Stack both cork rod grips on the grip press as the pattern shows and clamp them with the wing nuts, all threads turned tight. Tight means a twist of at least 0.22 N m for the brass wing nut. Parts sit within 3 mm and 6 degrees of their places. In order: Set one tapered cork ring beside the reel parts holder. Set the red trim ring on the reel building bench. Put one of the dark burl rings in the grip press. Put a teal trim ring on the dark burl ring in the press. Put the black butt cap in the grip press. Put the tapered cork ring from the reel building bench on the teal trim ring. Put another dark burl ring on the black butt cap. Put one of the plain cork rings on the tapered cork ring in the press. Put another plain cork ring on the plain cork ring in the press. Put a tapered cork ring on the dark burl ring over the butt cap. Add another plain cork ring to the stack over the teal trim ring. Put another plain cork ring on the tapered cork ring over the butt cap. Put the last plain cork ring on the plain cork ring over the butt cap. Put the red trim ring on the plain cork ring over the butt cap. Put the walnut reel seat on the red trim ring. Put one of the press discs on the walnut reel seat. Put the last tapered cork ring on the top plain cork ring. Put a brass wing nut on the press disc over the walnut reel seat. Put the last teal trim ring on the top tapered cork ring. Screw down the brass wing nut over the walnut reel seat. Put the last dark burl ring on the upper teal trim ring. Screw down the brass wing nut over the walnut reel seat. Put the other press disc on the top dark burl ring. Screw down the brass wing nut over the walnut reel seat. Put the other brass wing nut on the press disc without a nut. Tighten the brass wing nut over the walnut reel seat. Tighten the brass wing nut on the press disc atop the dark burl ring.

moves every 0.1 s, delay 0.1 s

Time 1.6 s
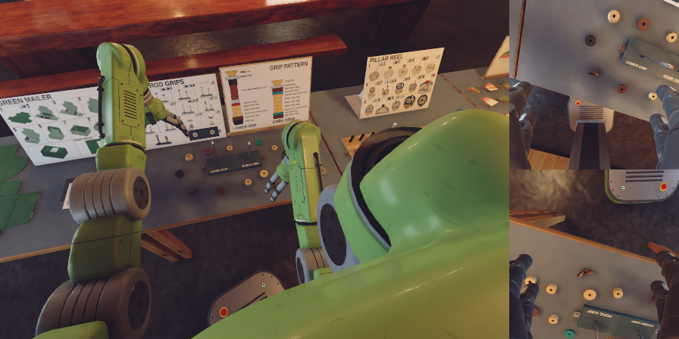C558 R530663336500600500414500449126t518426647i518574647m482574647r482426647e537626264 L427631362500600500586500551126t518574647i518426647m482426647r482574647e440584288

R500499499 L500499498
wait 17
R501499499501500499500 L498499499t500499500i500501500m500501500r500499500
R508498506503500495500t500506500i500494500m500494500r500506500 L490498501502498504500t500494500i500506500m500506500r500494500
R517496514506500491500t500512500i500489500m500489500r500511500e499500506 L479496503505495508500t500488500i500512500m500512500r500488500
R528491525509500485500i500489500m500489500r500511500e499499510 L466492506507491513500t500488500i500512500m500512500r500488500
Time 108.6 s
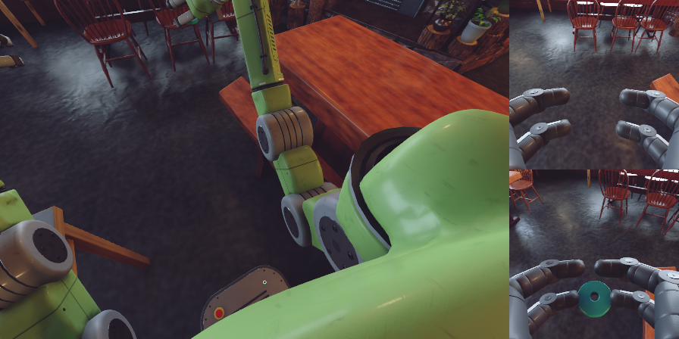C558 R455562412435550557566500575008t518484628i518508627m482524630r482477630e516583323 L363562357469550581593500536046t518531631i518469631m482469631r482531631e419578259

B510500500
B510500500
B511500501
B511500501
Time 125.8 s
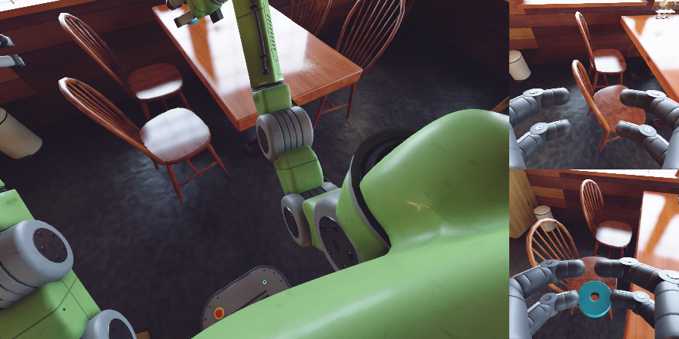C558 R455562412435550557566500575008t518484628i518508627m482524630r482477630e516583323 L363562358469550581593500536046t518531631i518469631m482469631r482531631e419578259

B516500512
B518501514
B521500516
B524500518
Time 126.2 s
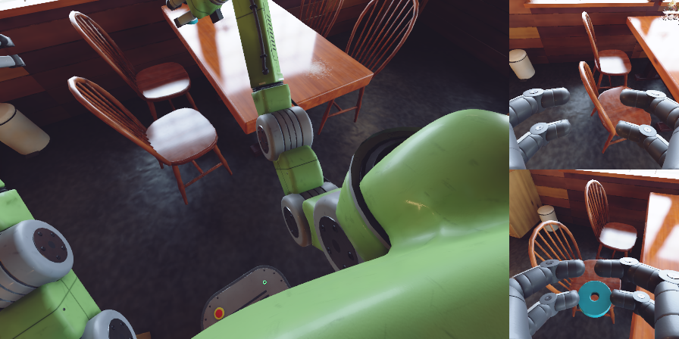C558 R455562412435550557566500575008t518484628i518508627m482524630r482477630e516583323 L363562357469551581593500536046t518531631i518469631m482469631r482531631e419578259

B526500520
B528501521
B530501523
B533501525
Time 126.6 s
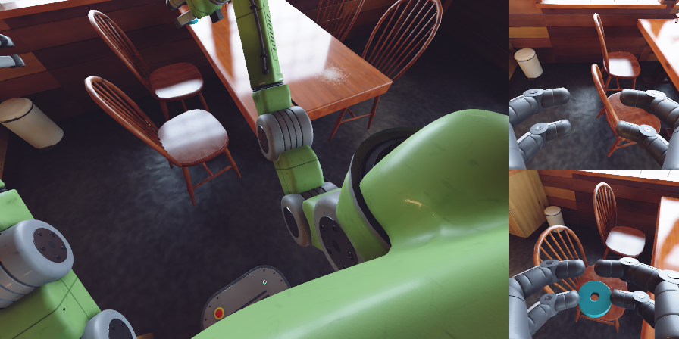C558 R455562412435550557566500575008t518484628i518508627m482524630r482477630e516582323 L363562358469551581593500536046t518531631i518469631m482469631r482531631e419578259

B535501527
B537501528
B539501530
B541501532
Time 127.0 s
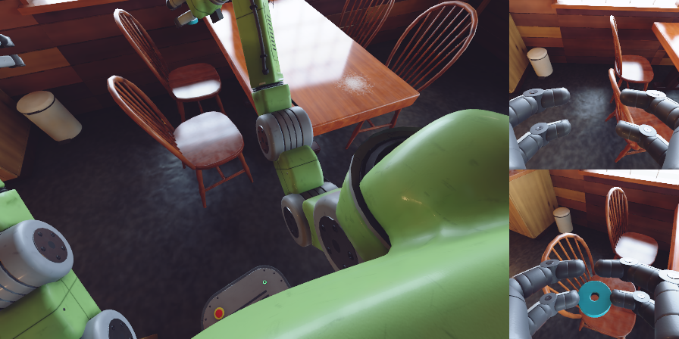C558 R455562412435550557566500575008t518484628i518508627m482524630r482477630e516583323 L363562357469550581593500536046t518531631i518469631m482469631r482531631e419578259

B543501533
B545501534
B547502535
B548502537
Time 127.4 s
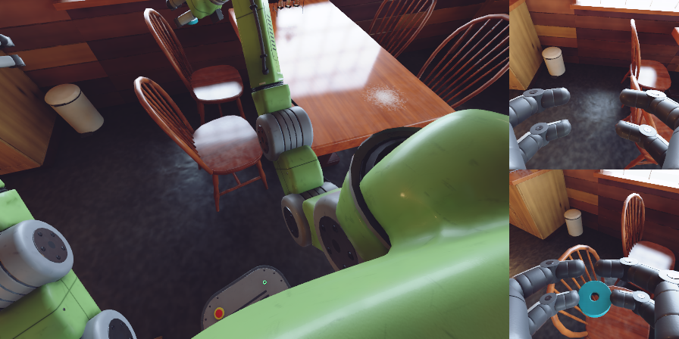C558 R455562412435550557566500575008t518484628i518508627m482524630r482477630e513582325 L363562357469550581593500536046t518531631i518469631m482469631r482531631e417578260

B550502538
B551502539
B553502540
B554502541
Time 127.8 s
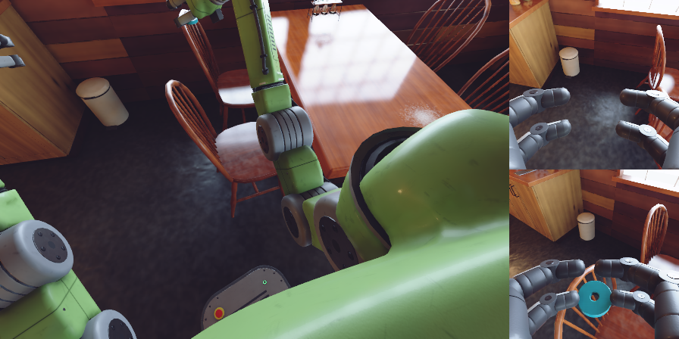C558 R455562412435550557566500575008t518484628i518508627m482524630r482477630e516582323 L363562357469550581593500536046t518531631i518469631m482469631r482531631e419578259

B555502542
B556502543
B557502544
B559502545
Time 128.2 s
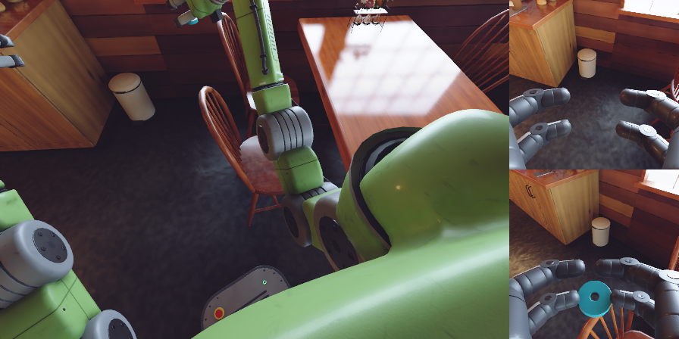C558 R455562412435550557566500575008t518484628i518508627m482524630r482477630e516582323 L363562357469551581593500536046t518531631i518469631m482469631r482531631e419578258

B559502545
B559503545
B560503546
B561503546
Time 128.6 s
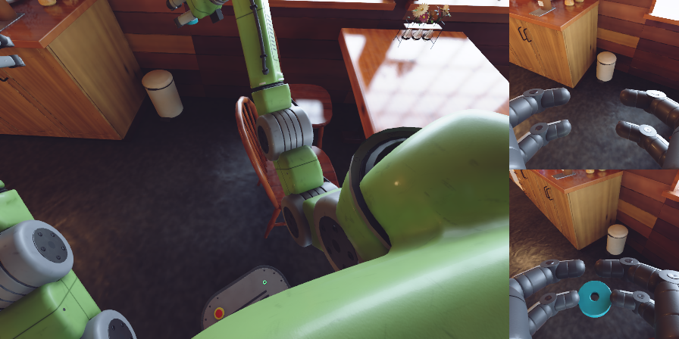C558 R455562412435550557566500575008t518484628i518508627m482524630r482477630e516582322 L363562357469551581593500536046t518531631i518469631m482469631r482531631e419578258

B561502546
B562502547
B561502547
B561503547
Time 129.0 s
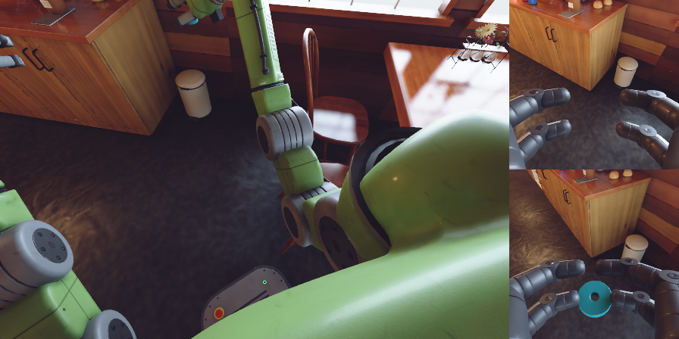C558 R455562412435550557566500575008t518484628i518508627m482524630r482477630e516582323 L363562357469551581593500536046t518531631i518469631m482469631r482531631e419578258

B561503547
B561503546
B561503546
B561503546
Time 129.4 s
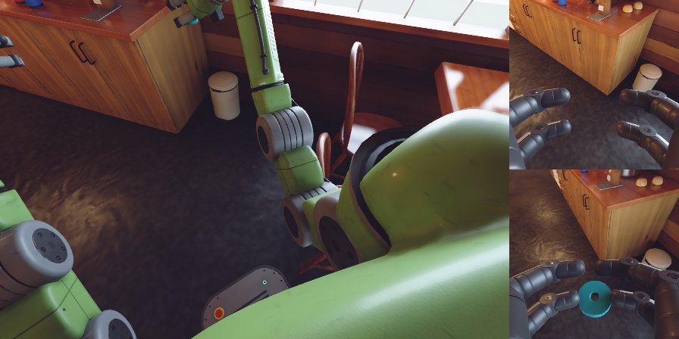C558 R455562412435550557566500575008t518484628i518508627m482524630r482477630e516582322 L363562357469551581593500536046t518531631i518469631m482469631r482531631e419578258

B560502546
B559502545
B558502545
B557503544
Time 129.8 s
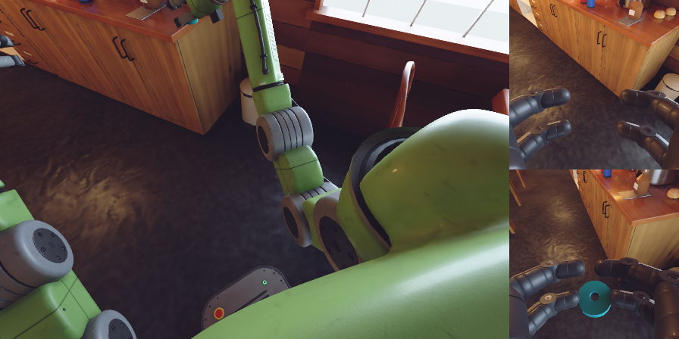C558 R455562412435550557566500575008t518484628i518508627m482524630r482477630e516582322 L363562357469551581593500536046t518531631i518469631m482469631r482531631e419578258

B556502543
B556502542
B555502542
B553502541
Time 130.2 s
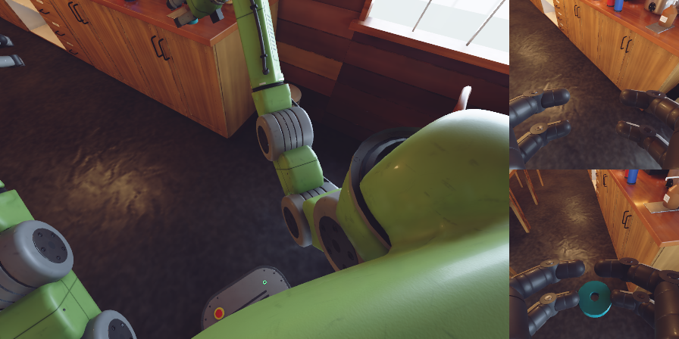C558 R455562412435550557566500575008t518484628i518508627m482524630r482477630e517583323 L363562357469551581593500536046t518531631i518469631m482469631r482531631e419578258

B551502539
B550502538
B549502537
B547501536
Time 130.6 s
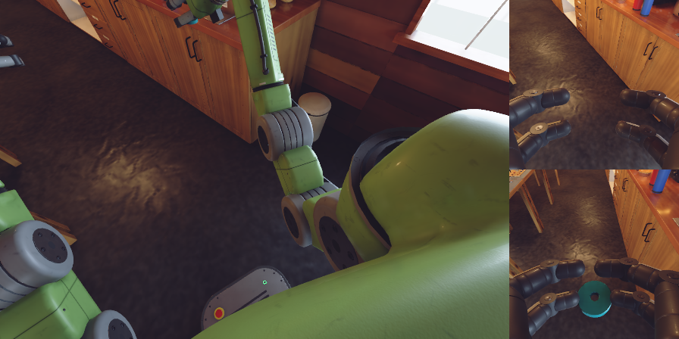C558 R455562412435550557566500575008t518484628i518508627m482524630r482477630e516582322 L363562357469551581593500536046t518531631i518469631m482469631r482531631e419578258

B546501535
B544501533
B542502532
B539501530
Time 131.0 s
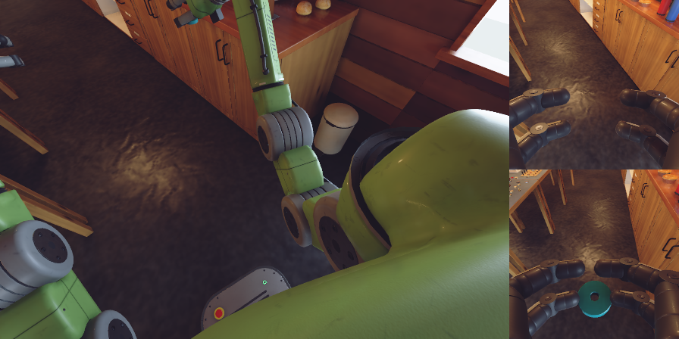C558 R455562412435550557566500575008t518484628i518508627m482524630r482477630e516582322 L363562357469551581593500536046t518531631i518469631m482469631r482531631e419578258

B538501529
B535501527
B534501526
B531501524
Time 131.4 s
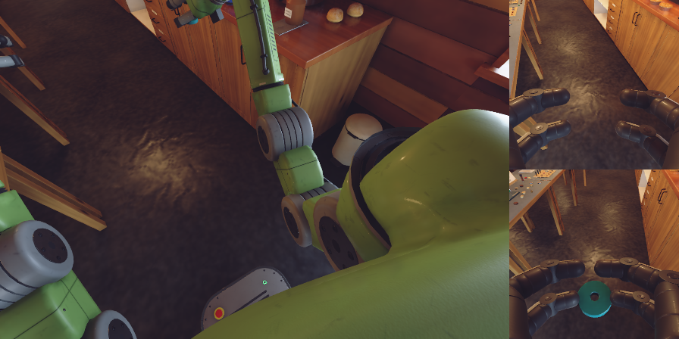C558 R455562412435550557566500575008t518484628i518508627m482524630r482477630e517583322 L363562357469551581593500536046t518531631i518469631m482469631r482531631e420578258

B529500522
B527500520
B525500519
B522501517
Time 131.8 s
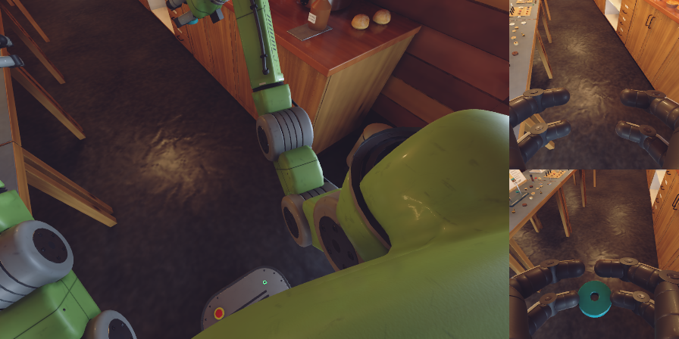C558 R455562412435550557566500575008t518484628i518508627m482524630r482477630e517582322 L363562357470551581593500536046t518531631i518469631m482469631r482531631e420578258

B519501515
B517500513
B514500511
B512500509
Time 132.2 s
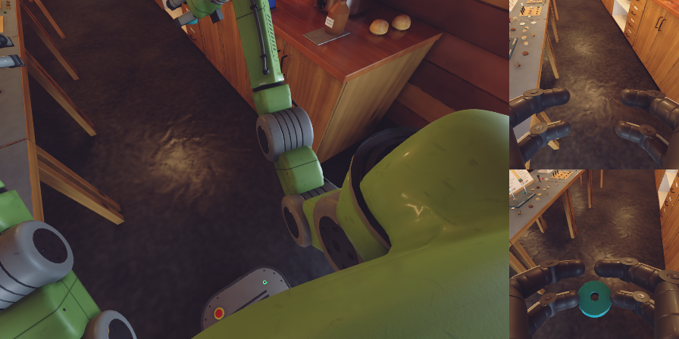C558 R455562412435550557566500575008t518484628i518508627m482524630r482477630e517583322 L363562357470551581593500536046t518531631i518469631m482469631r482531631e420578258

B509500507
B507500505
B504500503
hold
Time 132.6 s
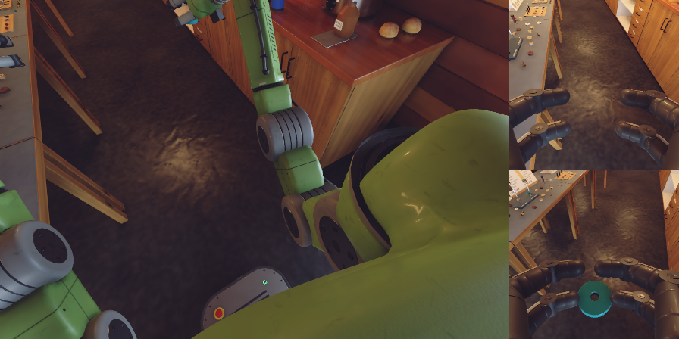C558 R455562412435550557566500575008t518484628i518508627m482524630r482477630e517583322 L363562357469551581593500536046t518531631i518469631m482469631r482531631e420578258

hold
hold
hold
hold
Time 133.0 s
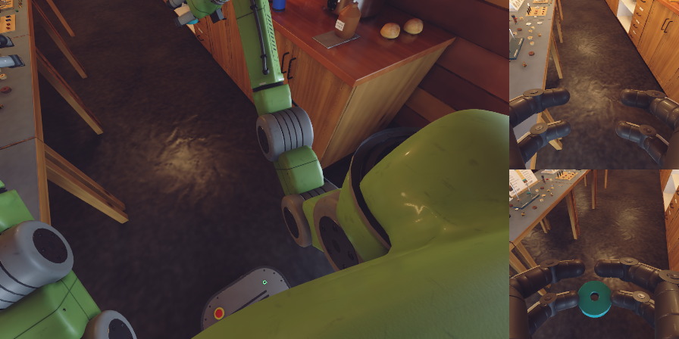C558 R455562412435550557566500575008t518484628i518508627m482524630r482477630e516583323 L363562357469550581593500536046t518531631i518469631m482469631r482531631e419578259

hold
B503500500
B512501500
B523501500
